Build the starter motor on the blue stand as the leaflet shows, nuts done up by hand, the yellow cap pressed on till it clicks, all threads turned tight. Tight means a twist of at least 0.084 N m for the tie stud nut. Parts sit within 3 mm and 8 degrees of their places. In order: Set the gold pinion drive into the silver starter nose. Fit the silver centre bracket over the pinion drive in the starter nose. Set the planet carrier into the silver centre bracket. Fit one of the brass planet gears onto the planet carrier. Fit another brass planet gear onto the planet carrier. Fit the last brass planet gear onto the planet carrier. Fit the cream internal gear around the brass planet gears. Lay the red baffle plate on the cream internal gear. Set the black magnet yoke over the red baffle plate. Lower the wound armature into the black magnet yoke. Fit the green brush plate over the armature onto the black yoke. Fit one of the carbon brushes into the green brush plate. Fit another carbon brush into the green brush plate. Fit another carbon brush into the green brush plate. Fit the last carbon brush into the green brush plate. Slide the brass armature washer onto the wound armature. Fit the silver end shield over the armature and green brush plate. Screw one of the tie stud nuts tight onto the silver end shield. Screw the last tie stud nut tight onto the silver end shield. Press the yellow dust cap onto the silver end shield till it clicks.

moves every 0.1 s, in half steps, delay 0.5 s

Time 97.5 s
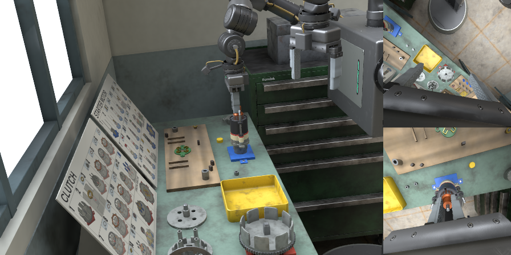C523 R521636593500600500494500600020e535544649 L561587502500600500552500415110e601522451

hold
hold
hold
hold
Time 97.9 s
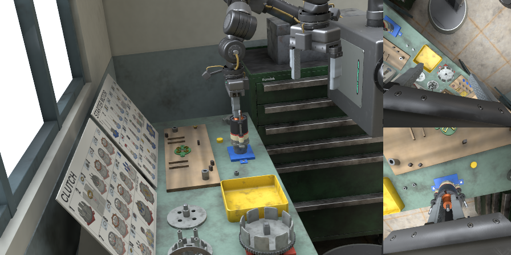C523 R521640593500600500494500600020e534547649 L561587502500600500552500415110e601522451

R500500500500500500510
R500500500500500500506
hold
hold
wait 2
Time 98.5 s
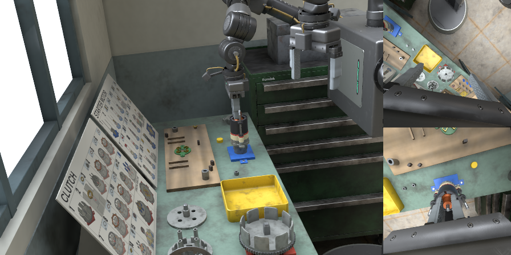C523 R521640593500600500494500600020e534547649 L561587502500600500552500415110e601522451

R500482500e510482500
R500464500
R498450500
R492452502
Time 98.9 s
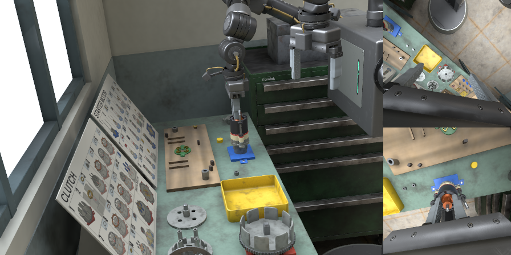C523 R521640593500600500494500600026e534547649 L561587502500600500552500415110e601522451

R468476508
R441508513500500500540
R417540518500502500540
R403558521500502500540
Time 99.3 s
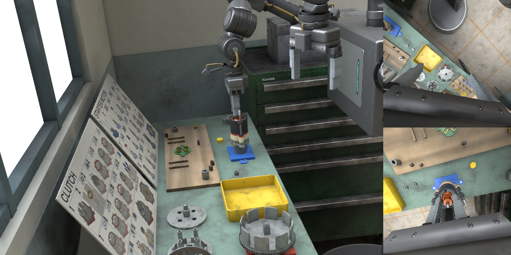C523 R521635593500600500494500600026e536543649 L561587502500600500552500415110e601522451

R401568521500502500540
R403570521500502502540e471552473
R405572521500502502537
R403572521500502502500
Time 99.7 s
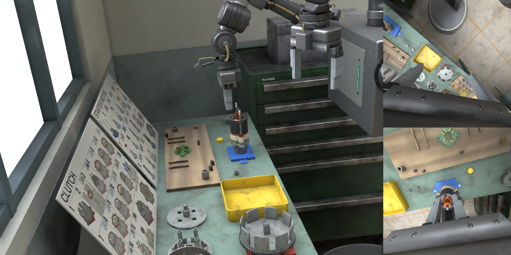C523 R511634595501600500495500600034e535544648 L561587502500600500552500415110e601522451

R409570518500502502500
R417564518e474574467
R439550513e479570475
R460534508e485556485
